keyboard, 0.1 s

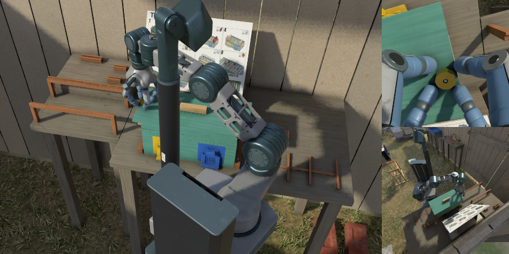R -154 1031 1174, 0 100 0, -34 0 94, 39, tips 0 -29 157, 29 0 157, 0 29 157, -29 0 157. Base. Camera 1223, 1 70 71, 100 -2 0

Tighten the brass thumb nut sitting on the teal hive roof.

> a1 s1 q10 x1
